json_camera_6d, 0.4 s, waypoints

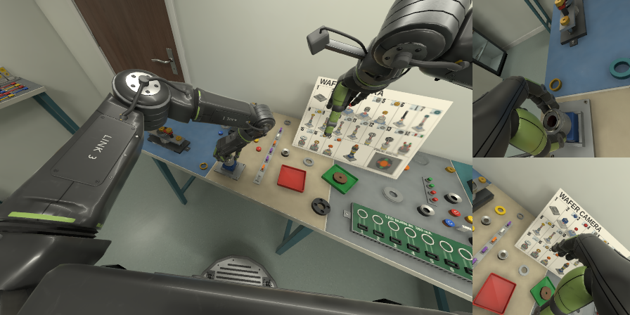R 237 -102 395, 0 64 77, 42 -70 58, 96, tips 15 -12 123, 21 106 124, 4 106 125, -13 107 122, -28 104 102. L -30 1 616, 1 63 77, 100 0 -1, 32, tips 16 -22 124, 24 -68 125, 6 -70 125, -10 -43 56, -22 -42 51. Base. Head 6 50. Camera 547, 0 -64 -77
{"right": {"position": [0.237, -0.102, 0.395], "rotation": [-0.906, -0.326, 0.271, 0.424, -0.697, 0.578], "gripper": 0.096, "thumb": [0.015, -0.012, 0.123], "index": [0.021, 0.106, 0.124], "middle": [0.004, 0.106, 0.125], "ring": [-0.013, 0.107, 0.122], "little": [-0.028, 0.104, 0.102]}, "left": {"position": [-0.030, 0.001, 0.616], "rotation": [0.001, -0.775, 0.632, 1.000, -0.004, -0.006], "gripper": 0.032, "thumb": [0.016, -0.022, 0.124], "index": [0.024, -0.068, 0.125], "middle": [0.006, -0.070, 0.125], "ring": [-0.010, -0.043, 0.056], "little": [-0.022, -0.042, 0.051]}, "base": [0.000, 0.000, 0.000], "head": [0.101, 0.880]}

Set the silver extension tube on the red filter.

{"right": {"position": [0.237, -0.101, 0.395], "rotation": [-0.906, -0.327, 0.270, 0.424, -0.697, 0.579], "gripper": 0.096, "thumb": [0.015, -0.012, 0.123], "index": [0.021, 0.106, 0.124], "middle": [0.004, 0.106, 0.125], "ring": [-0.013, 0.107, 0.122], "little": [-0.028, 0.104, 0.102]}, "left": {"position": [-0.029, 0.003, 0.617], "rotation": [0.767, -0.495, 0.409, 0.642, 0.584, -0.497], "gripper": 0.017, "thumb": [0.017, -0.044, 0.118], "index": [0.022, -0.059, 0.123], "middle": [0.006, -0.061, 0.122], "ring": [-0.010, -0.043, 0.056], "little": [-0.022, -0.042, 0.051]}, "base": [0.000, 0.000, 0.000], "head": [0.100, 0.880]}
